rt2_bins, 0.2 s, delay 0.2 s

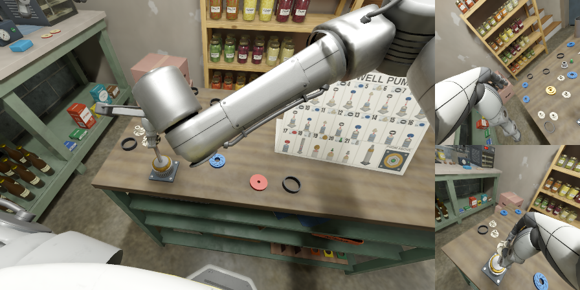R 392 279 160, -13 30 -95, 92 40 1, 4, tips 17 36 123, 19 65 124, 7 48 72, -11 45 64. L 474 466 413, 0 0 -100, -100 0 0, 104, tips 9 10 133, 25 -112 135, 6 -113 135, -11 -113 131. Base. Camera 128 25 512, 62 18 -76, 28 -96 0

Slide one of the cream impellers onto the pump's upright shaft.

0 128 128 105 128 128 128 255 128 128 128 128 128 128 128 128 128 128 128 128 128 128 128 128 128 128 0 128 128 128 128 128 128 128 128 128 128 128 128 128 128 128
